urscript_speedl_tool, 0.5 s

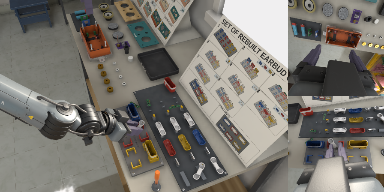R -29 731 500, 61 71 36, 51 -1 -86, 17. L -242 607 1037, 0 100 0, 36 0 -93, 94. Base. Camera 1552, 0 75 66, 100 0 0

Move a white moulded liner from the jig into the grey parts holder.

speedl(in_tool([0.128, -0.159, 0.083, -0.21, 0.05, 0.05]), a=5) # right
rq_move(222) # right
speedl(in_tool([0.000, 0.000, 0.000, 0.00, 0.00, 0.00]), a=5) # left
rq_move(0) # left
set_base([0.000, 0.000, 0.000])
